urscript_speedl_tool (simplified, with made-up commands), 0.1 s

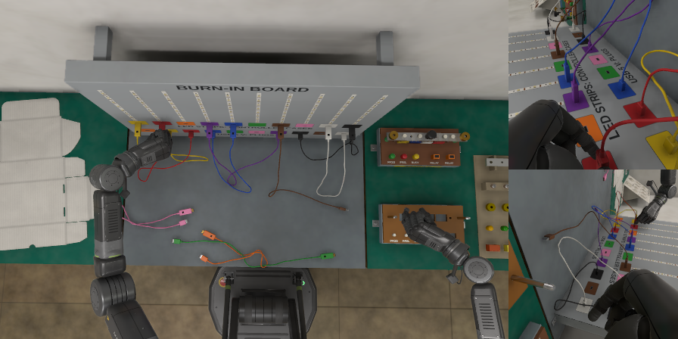R 485 1111 16, 1 59 81, -100 0 1, 16, tips 15 25 124, 15 69 125, 6 43 74, -10 40 66, -21 39 59. L -266 1089 249, 2 57 82, -100 -3 4, 4, tips 19 -33 124, 16 -59 125, 7 -45 62, -10 -44 55, -22 -42 51. Base. Camera 1275, 1 99 13, 100 -1 0

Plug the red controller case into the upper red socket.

right: speedl(in_tool([0.000, 0.000, 0.000, 0.00, 0.00, 0.00]), a=5)
right: rq_move(212)
right: set_thumb([0.000, 0.000, 0.000])
right: set_index([0.000, 0.000, 0.000])
right: set_middle([0.000, 0.000, 0.000])
right: set_ring([0.000, 0.000, 0.000])
right: set_little([0.000, 0.000, 0.000])
left: speedl(in_tool([0.000, 0.000, 0.000, 0.00, 0.00, 0.00]), a=5)
left: rq_move(255)
left: set_thumb([0.000, 0.000, 0.000])
left: set_index([0.000, 0.000, 0.000])
left: set_middle([0.000, 0.000, 0.000])
left: set_ring([0.000, 0.000, 0.000])
left: set_little([0.000, 0.000, 0.000])
set_base([0.000, 0.000, 0.00])
